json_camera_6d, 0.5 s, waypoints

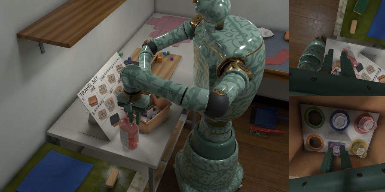R 7 73 1586, 2 78 62, -36 59 -73, 16. L -36 93 1129, 3 78 63, -92 -23 33, 18. Base. Camera 1898, -2 -78 -63
{"right": {"position": [0.007, 0.073, 1.586], "rotation": [0.933, 0.207, -0.295, -0.360, 0.586, -0.726], "gripper": 0.016}, "left": {"position": [-0.036, 0.093, 1.129], "rotation": [-0.397, 0.586, -0.707, -0.917, -0.229, 0.326], "gripper": 0.018}, "base": [0.000, 0.000, 0.000]}

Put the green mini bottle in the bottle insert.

{"right": {"position": [0.007, 0.072, 1.586], "rotation": [0.933, 0.212, -0.291, -0.360, 0.591, -0.722], "gripper": 0.031}, "left": {"position": [-0.036, 0.093, 1.129], "rotation": [-0.397, 0.586, -0.707, -0.917, -0.229, 0.326], "gripper": 0.018}, "base": [0.000, 0.000, 0.000]}
